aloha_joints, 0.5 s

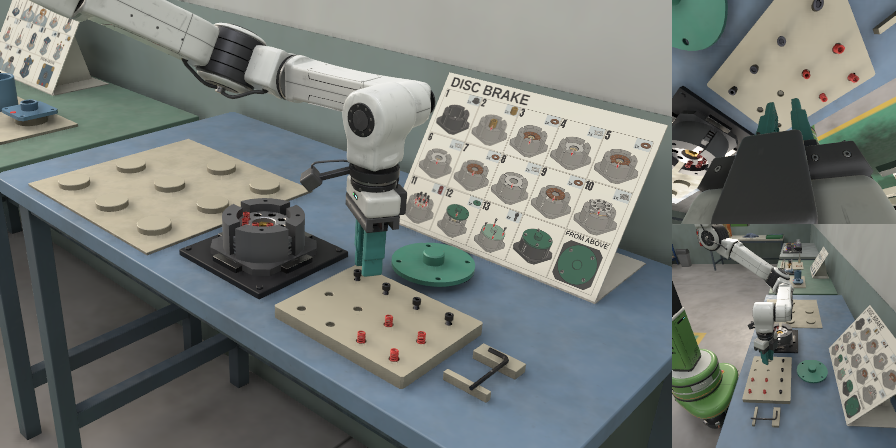R joints 9 60 83 82 -60 -92 -59, 618 -416 97, -1 1 -100, -50 -87 0, 22. Torso joints 566. Base. Camera -156 -1061 641, 66 61 -43, 69 -73 3
[0.157, 1.049, 1.454, 1.433, -1.043, -1.610, -1.024, 0.24, 0.566, 0.000, 0.000, 0.000]

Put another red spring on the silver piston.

[0.320, 1.009, 1.422, 1.184, -0.997, -1.488, -0.960, 0.23, 0.565, 0.000, 0.000, 0.000]
